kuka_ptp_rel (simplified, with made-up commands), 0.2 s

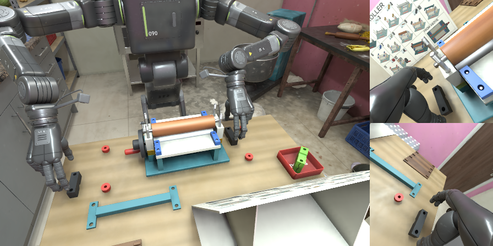R joints 96 60 -112 92 65 -43 47, 552 -354 969, -1 0 -100, 100 -1 -1, 86, tips 15 -4 125, 24 98 125, 7 97 125, -10 40 66, -21 39 59. L joints 69 48 -83 116 38 -74 71, 471 167 952, 0 0 -100, -100 2 0, 87, tips 15 4 124, 23 -98 125, 6 -98 125, -10 -40 66, -21 -39 60. Torso joints 365. Base. Camera 966 -113 1429, -75 17 -64, 23 97 -1

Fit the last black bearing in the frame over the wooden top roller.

R: PTP_REL {A1 -1.93, A2 -0.34, A3 -0.12, A4 -0.97, A5 -1.41, A6 1.73, A7 0.80}
R: GRIP(85.4)
L: PTP_REL {A1 0.00, A2 0.01, A3 0.00, A4 0.06, A5 -0.02, A6 -0.04, A7 0.03}
L: GRIP(87.2)
